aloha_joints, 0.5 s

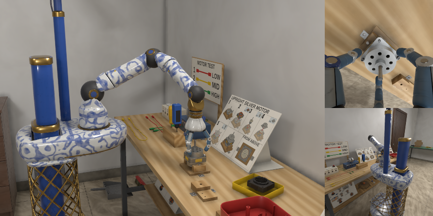R joints 4 59 -58 91 55 63 2, 449 -332 102, 0 1 -100, 18 -98 -1, 86, tips 0 -50 146, 44 26 147, -46 26 147. Torso joints 544. Base. Camera -202 -1609 656, 35 90 -25, 93 -36 0
[0.068, 1.024, -1.021, 1.593, 0.965, 1.106, 0.040, 0.61, 0.000, -0.050, 0.146, 0.044, 0.026, 0.147, -0.046, 0.026, 0.147, 0.544, 0.000, 0.000, 0.000]

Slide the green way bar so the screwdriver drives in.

[0.000, 0.874, -1.118, 1.600, 0.867, 1.207, 0.023, 0.76, 0.000, -0.062, 0.146, 0.054, 0.031, 0.147, -0.054, 0.031, 0.147, 0.544, 0.000, 0.000, 0.000]
